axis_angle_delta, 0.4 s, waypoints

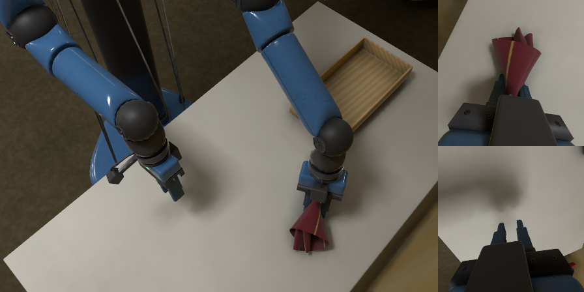R 505 -8 87, 24 10 -97, 88 40 26, 26. L 638 287 26, 26 -11 -96, -63 -77 -8, 27. Base. Camera 892 -21 924, -47 15 -87, 35 94 -2

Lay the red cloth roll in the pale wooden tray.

right position: 0.0 0.0 0.0
left position: -0.1 0.3 1.2; gripper: 1.7
base: 0.0 0.0 0.0
